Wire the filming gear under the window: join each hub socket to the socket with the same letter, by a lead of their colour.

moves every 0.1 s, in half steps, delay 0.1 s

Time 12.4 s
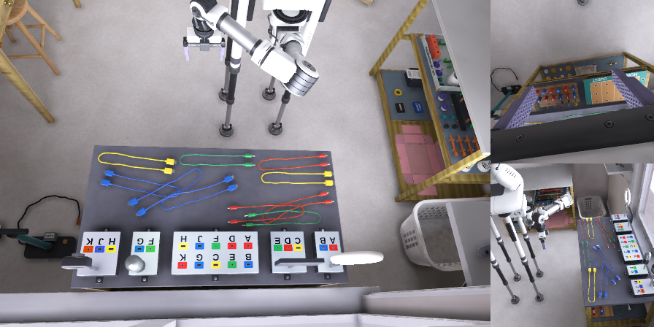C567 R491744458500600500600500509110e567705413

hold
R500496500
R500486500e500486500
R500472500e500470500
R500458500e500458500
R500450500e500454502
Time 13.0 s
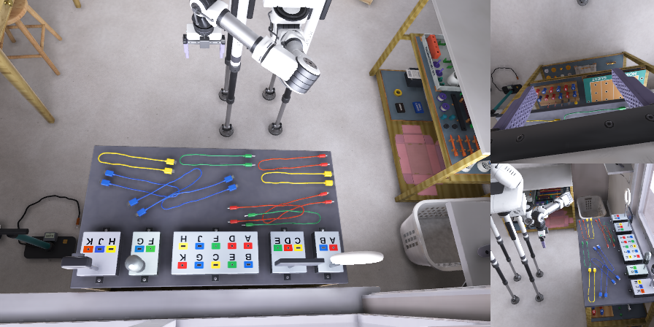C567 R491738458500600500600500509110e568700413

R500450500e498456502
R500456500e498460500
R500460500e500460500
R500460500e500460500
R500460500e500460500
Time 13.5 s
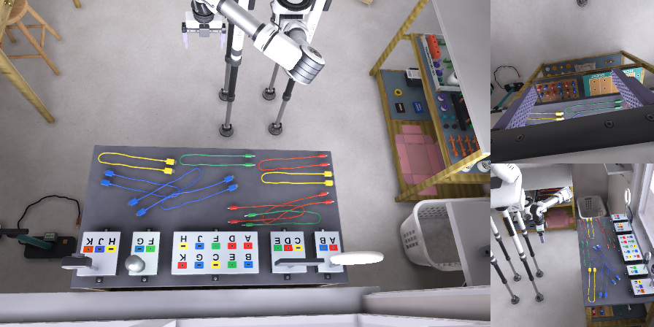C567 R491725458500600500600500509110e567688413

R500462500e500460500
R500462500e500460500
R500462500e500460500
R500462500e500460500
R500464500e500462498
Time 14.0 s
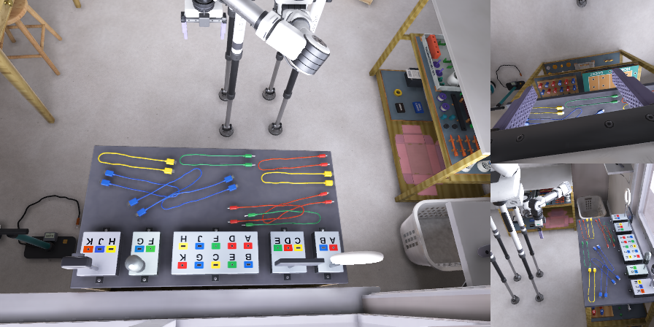C567 R491715458500600500600500509110e567677413

R500474500e500466498
R500488500
hold
R500498500
hold
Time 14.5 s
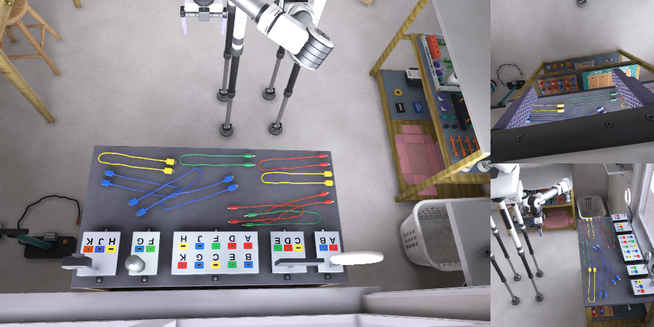C567 R491712458500600500600500509110e568673413

hold
hold
B501498500
B503494500
B506488500
B509482500
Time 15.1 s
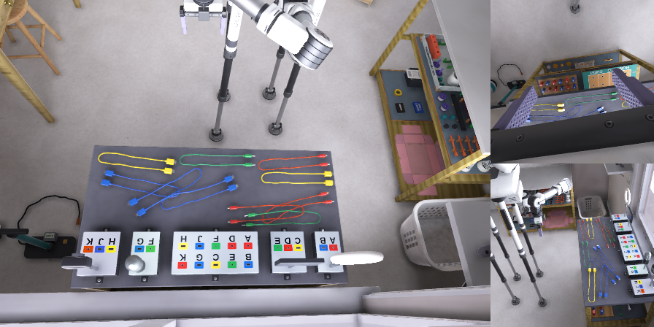C567 R490711458500600500600500509110e565673412

B512476500
B514472500
B516468500
B518465500
B519462500
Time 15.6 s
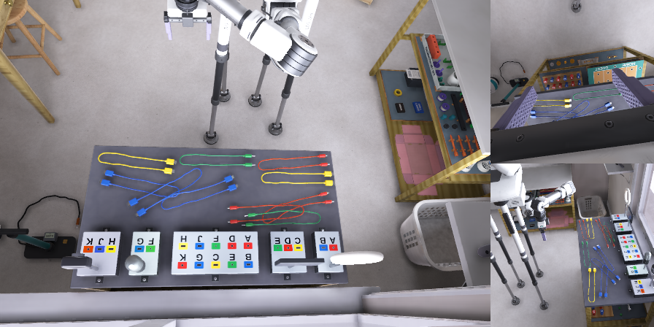C567 R476711449500600500600500509110e550673403

B520460500
B521458500
B522457501
B522457501
B521458500
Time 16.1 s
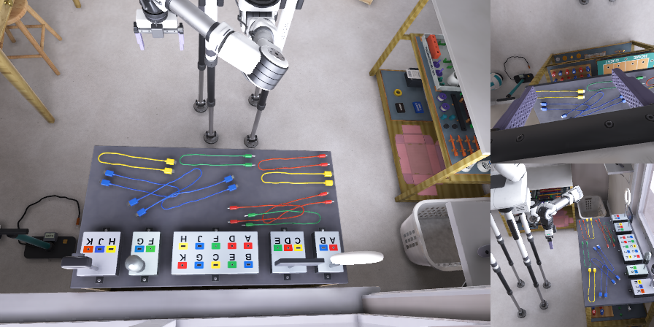C567 R455711436500600500600500510110e529673389

B520460500
B519462500
B518464500
B517467500
B515472500
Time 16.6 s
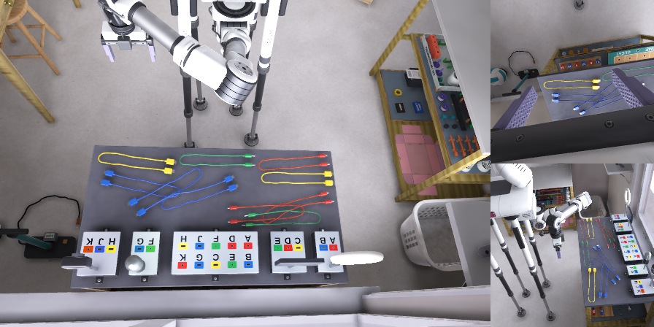C567 R435711423500600500600500510110e510673377

B512477500
B509481500
B506486500
B504492500
hold
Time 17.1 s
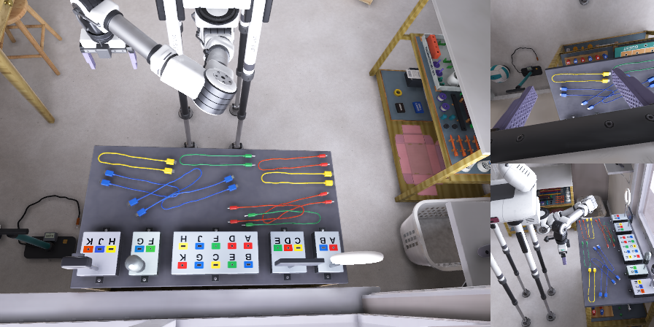C567 R425711417500600500600500510110e501673372

hold
hold
hold
hold
hold
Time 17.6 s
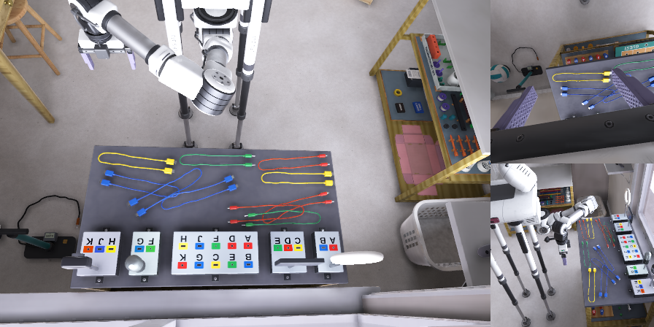C567 R425711417500600500600500510110e501673372

hold
hold
R501502504504498499500
R500504512508494499500
R501504520512492500500
R502506528516488500500e508502499
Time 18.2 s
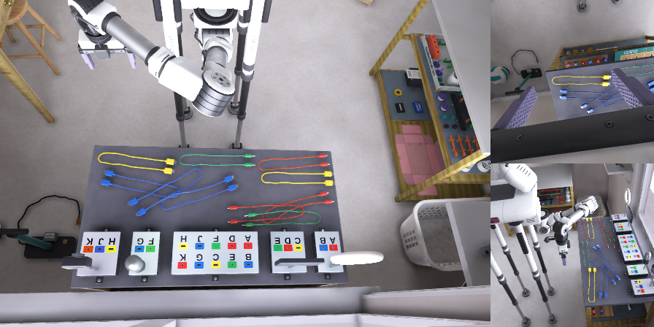C567 R425712419500600505599499513110e501674371

R500506534520484497500e506498501
R501504540524482497500e506502499
R500502548530478496500e506508497
R499500557535472494500e507510495
R500494561541468489500e507512495
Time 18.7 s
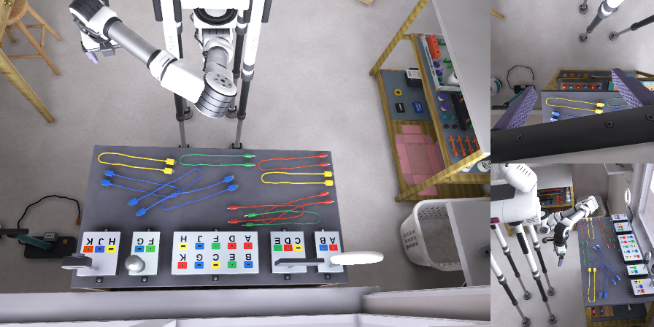C567 R425713431500596529595490531110e503675371

R498488565545464486500e513514494
R495480569548460484500e512514497
R491470570552456479500e513516494
R484458567555452473500e513516494
R479448561560448466500e515518494
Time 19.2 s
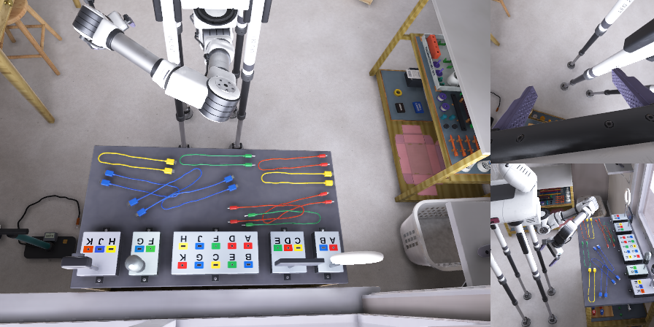C567 R423706449496573568573455552110e506678370

R472438552563444460500e514518496
R463430539566444451500e515518494
R453426524572442445500e516518496
R442424507575442438500
R434428486578442432500
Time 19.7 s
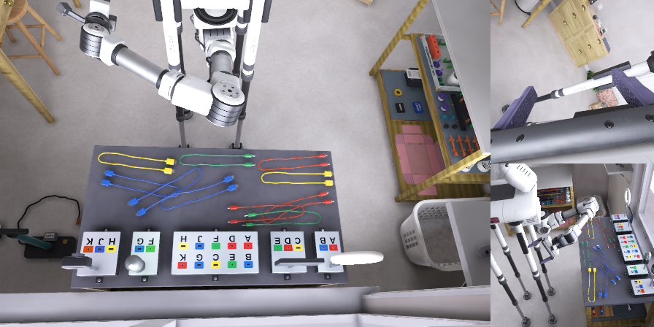C567 R412688458475526593512405530110e510682369

R425436463583444425500
R420450442589444420500
R416470422592446416500
R417494404596450411500
R422522391601452409500
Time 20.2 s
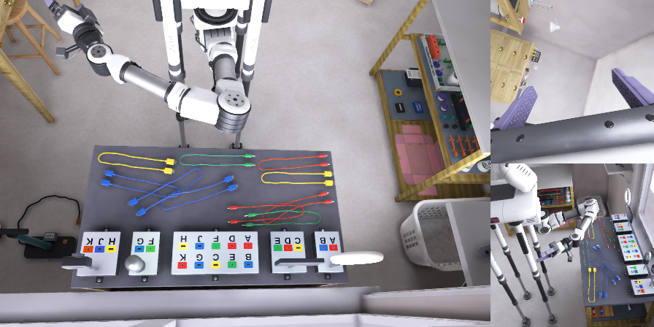C567 R391677441434489574448435444110e515689368

R431552386605452406500
R445580386607452406500
R460602394607452408500
R479614410602454413500
R497610428587456421500e507544495
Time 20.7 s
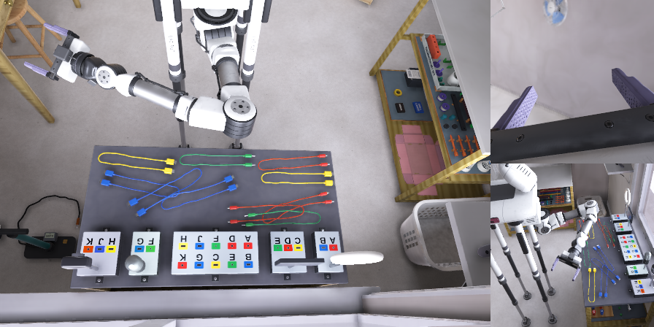C567 R377699412406509532477554419110e519695367

R512594436562460432500e503548496
R529576426537466441500e512544498
R552568401519468445500e531536504
R583574379513470444500
R621582370515472442500
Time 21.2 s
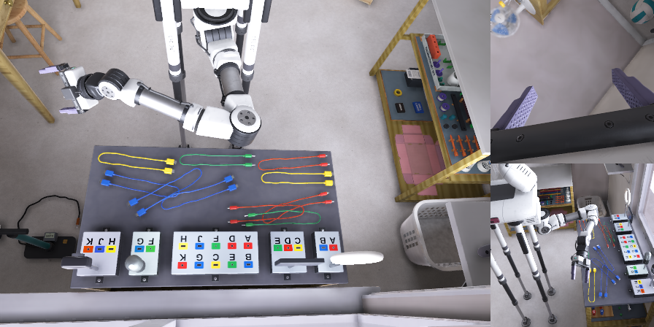C567 R389721389416553511539574446110e526705368

R656586376520474437500e584522530
R686586394530476436500
R707576417541476440500
R714556441548474450500
R705536460552470461500
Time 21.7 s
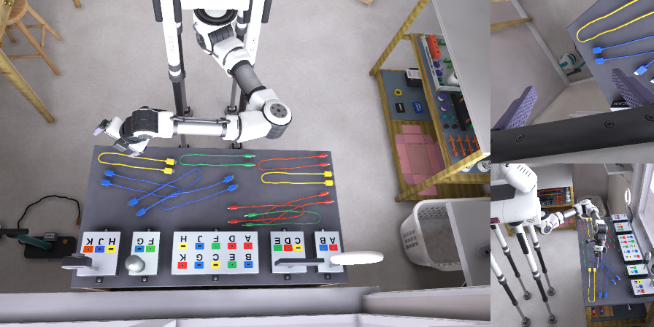C567 R438741363450585519583553481110e551710380

R687524466549464474500
R669518467544458482500e584484574
R655516466541450489500
R643516466537444491500
R635518467532440496500
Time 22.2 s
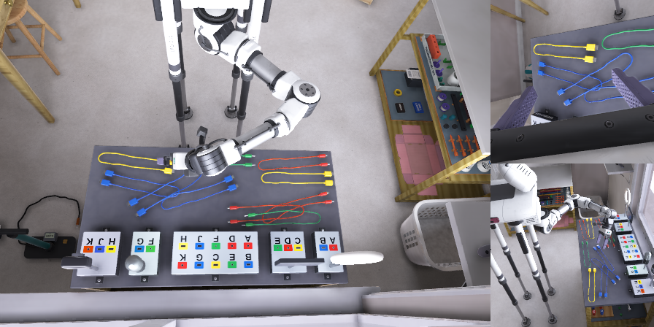C567 R482745355451580534585538536110e573711400

R631518469528440496500
R628518478526442499500
R623516484524444499500
R620516491524446501500
R615516498522450501500
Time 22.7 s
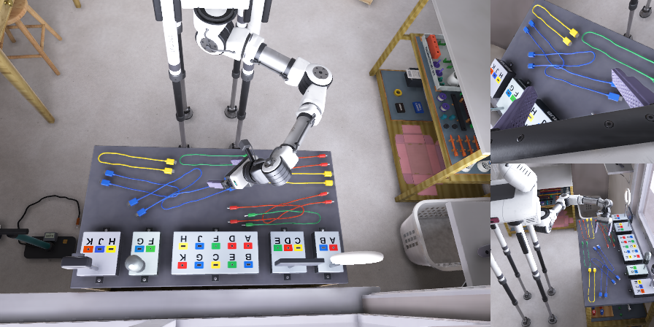C567 R516750349435573522553522582110e584715421

R607516505520454501500
R598514508516458502500
R590512511514460502500
R582510514514464502500
R573508517512468502500
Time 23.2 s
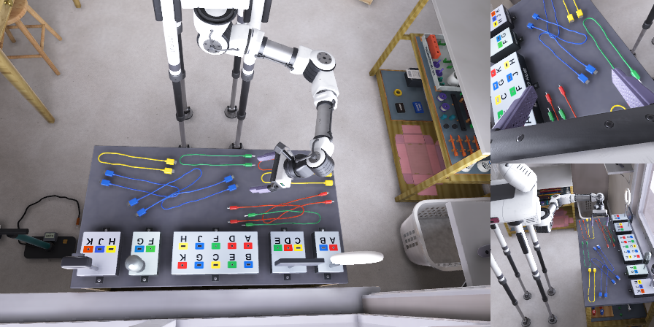C567 R542753351428569506516508598110e589718438

R563508516510474503500
R552508516508478503500
R542506513506482503500
R532504510506486501500
R523502507504490501500
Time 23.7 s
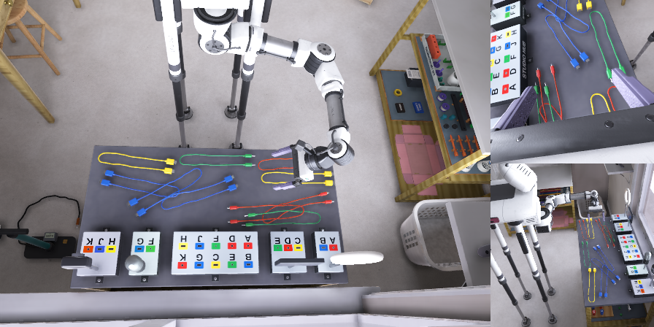C567 R556755355426567497496501600110e590720447

R513502504
R504502501500498500500
hold
R500500500
hold
R500498498
R495494493
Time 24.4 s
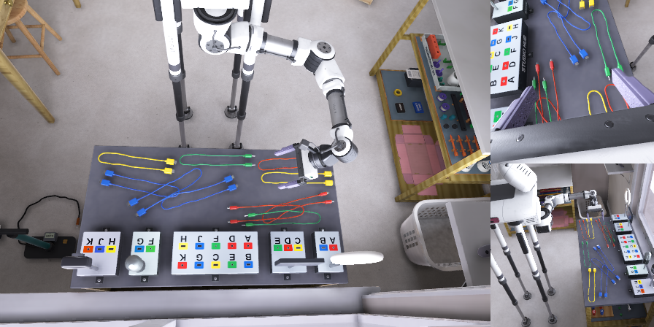C567 R557755355426567495494500600110e590720448

R490490481
R479492460
R468498440
R460514422
R455532415e481506416
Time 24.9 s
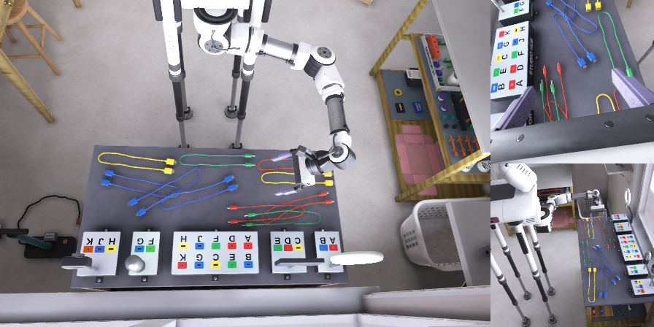C567 R552754345426567496494500600110e588720436

R455548415
R458560421500500498500
R463572428
R468578438500500500460
R476578455500500500460e470530451
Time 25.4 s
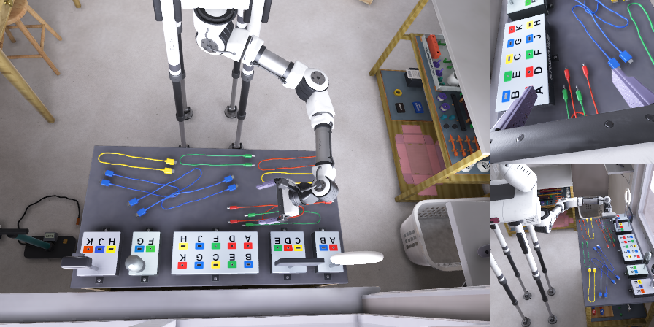C567 R541769324426567496495500600110e580727415

R484570470500500498460
R492548485
R495528495500498500460
R500512500500500500460
R500504500500500500460
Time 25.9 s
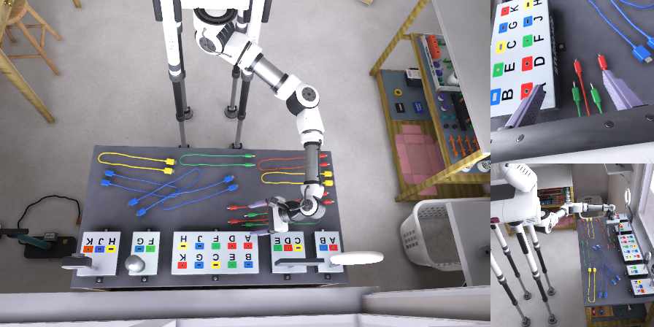C567 R538782318426567496494499600072e576732410

R500500500500500500460
R500500500500500500473
hold
hold
R500506498498498500496
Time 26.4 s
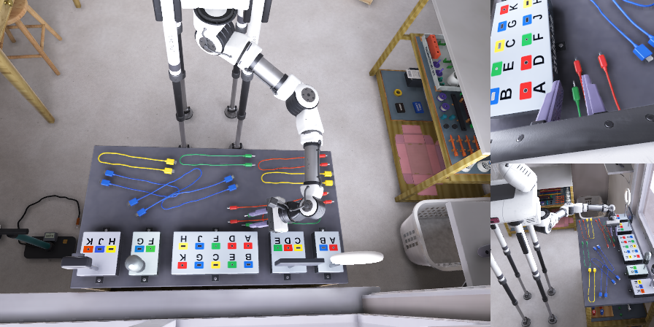C567 R538782318426567496494500600029e576732410

R499514496
R500524498
R500530498
R500532498
R500532500500500498500
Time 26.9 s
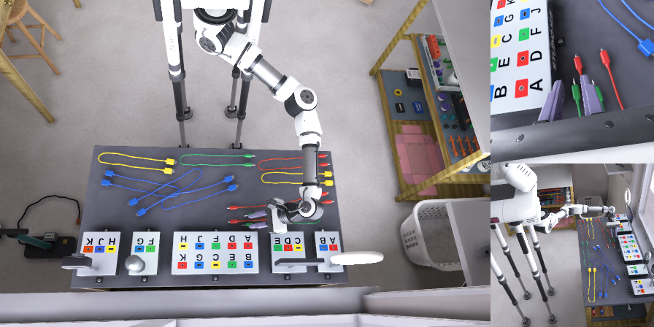C567 R538788318426567495494500600025e575735410

R500532500
R500530500e494508497
R500524500e496504497
R500516500
R500508500
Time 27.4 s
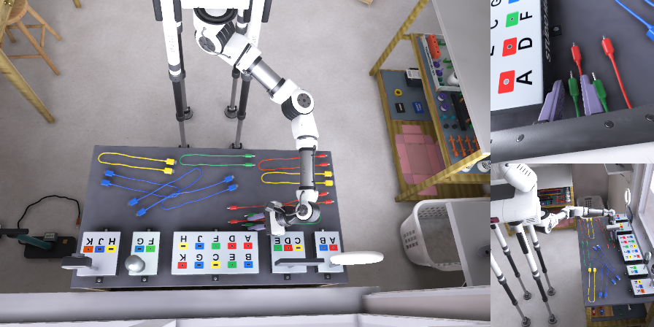C567 R538795318426567495494500600025e573738409

hold
R500502500
hold
R500502500500500500475
hold
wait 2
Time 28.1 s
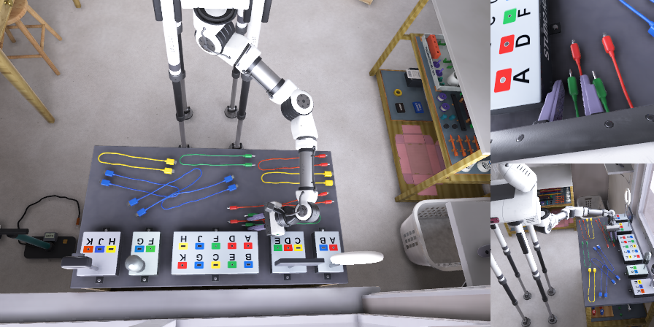C567 R538796318426567495494500600018e573738409

hold
hold
R500500500
R500494500
R502486498498502496500
R504476498491510491500
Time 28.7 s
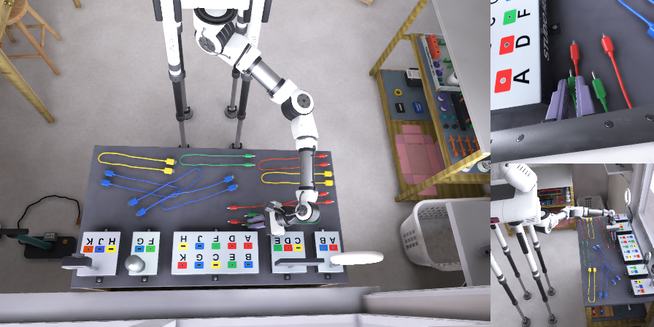C567 R538795318427568495494501600012e573737409

R506468499484516484500
R512466498477524475500
R516468496472532469500
R519470494469536466500e515450504
R523472491467534464500
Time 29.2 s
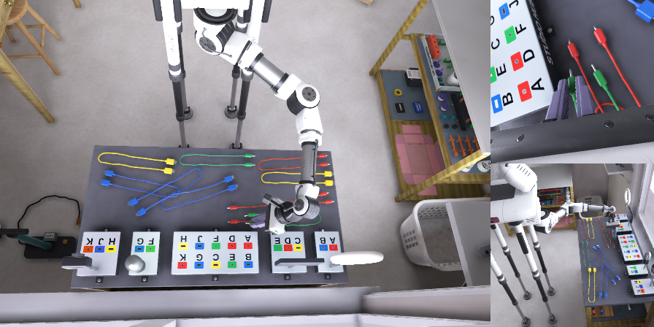C567 R541786317443582494521521596012e577727410

R525472491467534464500
R527474489467534464500
R529476486467536464500
R530476484467536464500
R532476482467534464500e512466519
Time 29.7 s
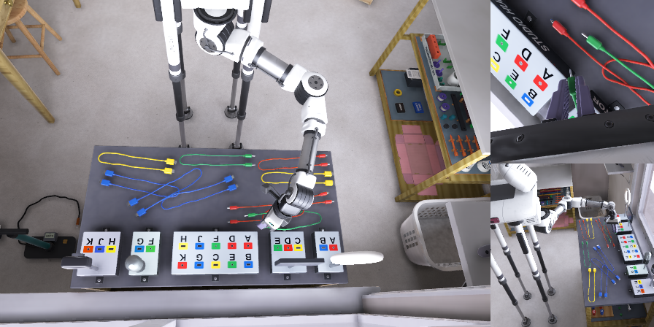C567 R548779314470593480559534573012e581718414

R532476480467534464500e513466521
R531478478467534464500
R531478476467536464500
R529480474467536464500
R529482472467534464500
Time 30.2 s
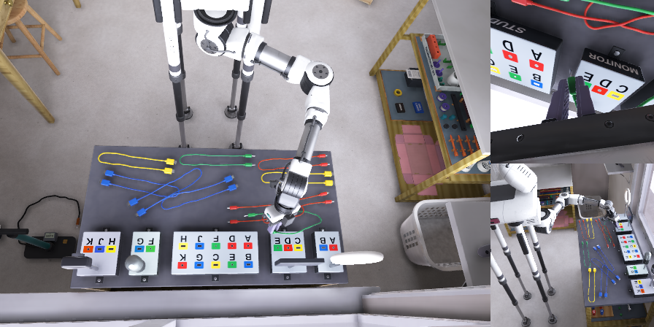C567 R557774307491590458588526539012e584712419

R524486469467534466500
R522490467467534466500
R516500468472530469500e503502510
R512510470476524473500
R507522479484516482500
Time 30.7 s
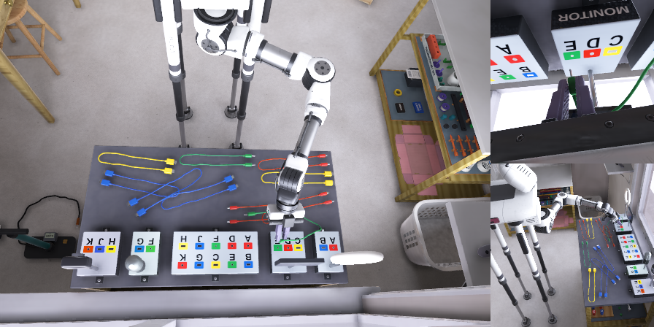C567 R562772299501577436600504507012e585713423

R502532488491510491500
R501526494
R500518498
hold
hold
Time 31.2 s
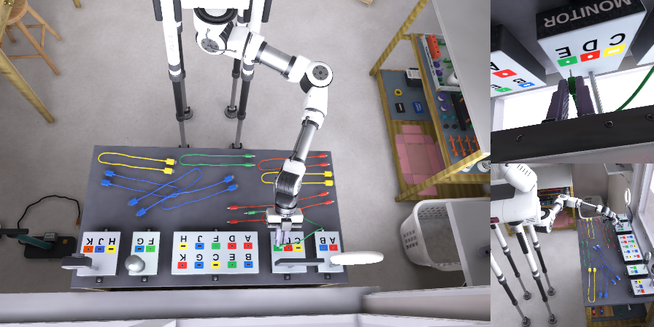C567 R562778297502574433600500503012e585718422

hold
hold
hold
R498508500
R496514501
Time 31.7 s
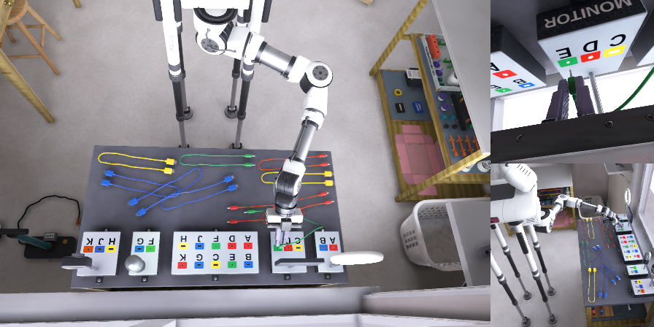C567 R562778297502574433600500503012e584718422

R498514500
R500512500
R500514502
R498516500
R500518500e500502500
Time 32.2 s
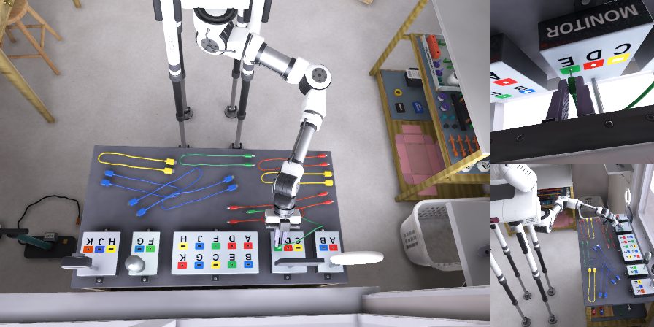C567 R562782297502574433600500503012e584721422

R500520502
R498524500
R498528500
R498536500
R498540500
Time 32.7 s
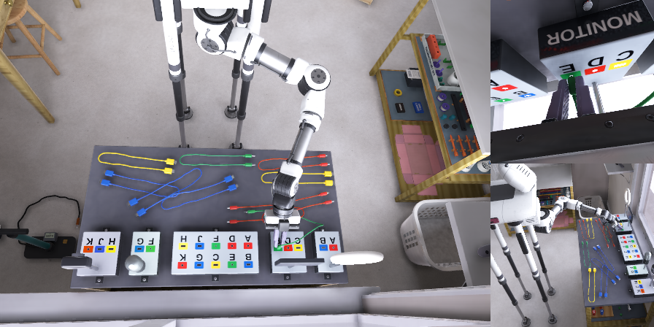C567 R562785297502572431600500503012e584722422

hold
hold
R498520502
R498506502
R498500500
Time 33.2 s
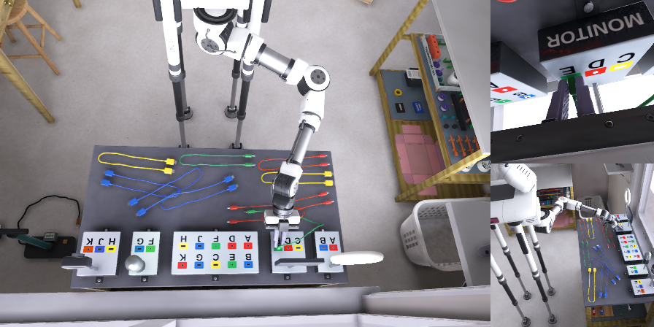C567 R562785297502573431600500503012e584722423

R498498500
hold
hold
R498498502500500500510
R498498502500500500508
hold
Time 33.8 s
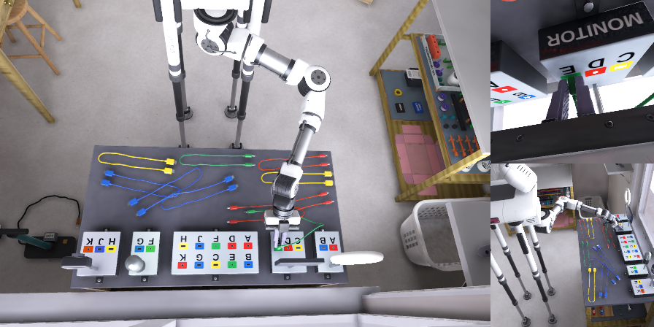C567 R562785297502574432600500503012e584722422

hold
hold
hold
R500496502
R501488506
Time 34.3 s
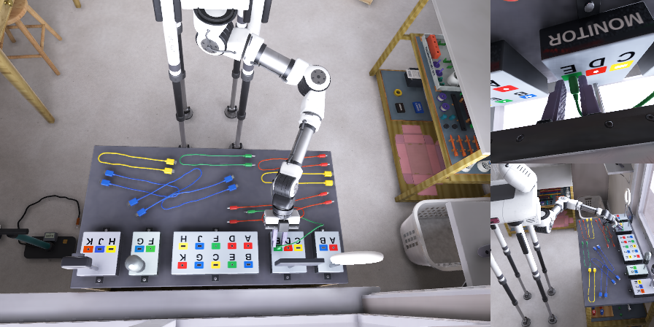C567 R562784297502574433600500503020e584721422

R500476514504498503500e505476505
R501466520509494509500e507464511
R501460526514486516500
R497462527521478526500
R494464529529472535500
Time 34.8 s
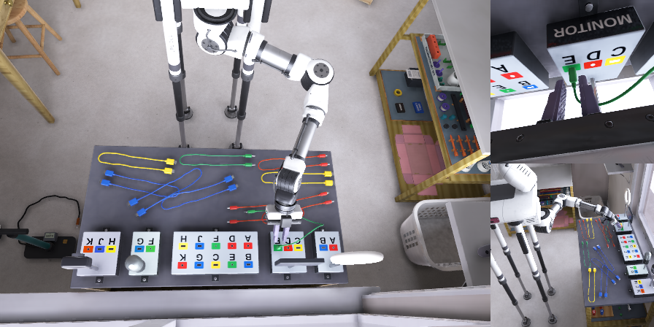C567 R562776302500579439599509511020e586714424

R492468531533468538500
R491474537535468538509
R489480540533468538500
R487486544533468540500e500494498
R486492546533468540500e502496502
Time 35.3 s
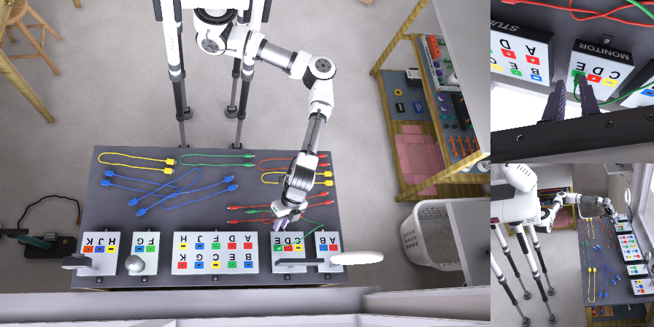C567 R559769312484591462583533544025e585711423

R486498546533468538500
R484508546535470538500
R485514542533470540500
R485524540533468540500
R484528536533468540500
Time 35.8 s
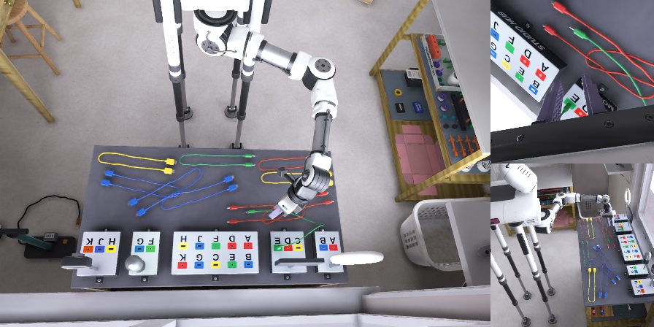C567 R555770324458589482551539576029e586716425

R486530530535468538500e496532501
R487532524535468538500
R488536520533468538500
R490538515533468540500
R491536509533468538500
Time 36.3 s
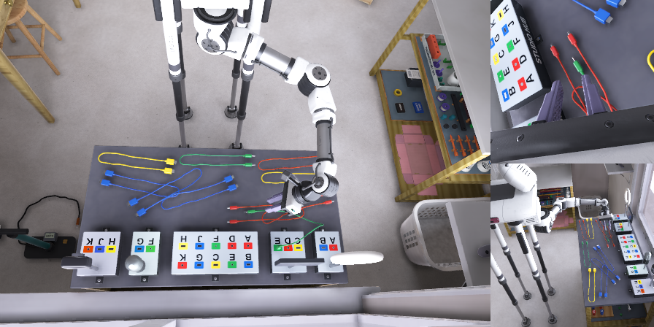C567 R552779331432572492513523596029e584728426

R491536505529472535500
R493536505524476529500
R496532502519484520500
R498522500509492511500e493514495
R498512500505496505500e498502496
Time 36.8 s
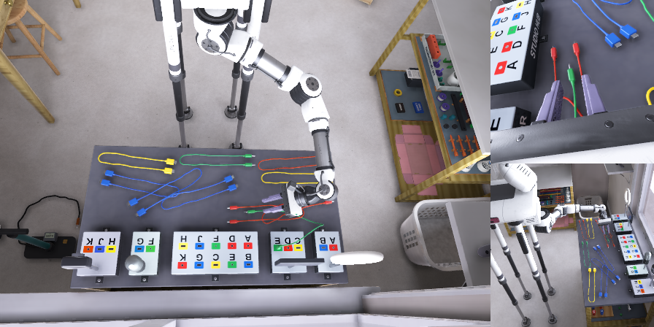C567 R550788332417554490488501599029e581738425

R500506500
hold
hold
hold
R492502497498500498487
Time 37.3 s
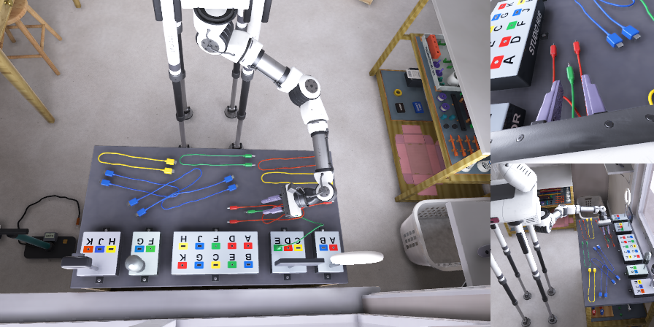C567 R550789332416553490487499599029e581738425

R481504494
R467510492498498500500
R459514491
R465520490
R475522493
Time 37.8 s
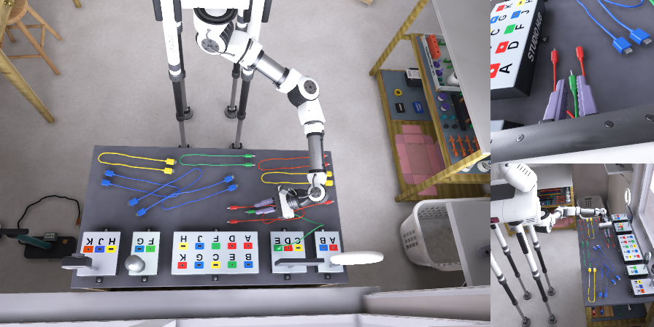C567 R542792330416553488486501599016e580741425

R484520498
R492512499
R498506498
hold
hold
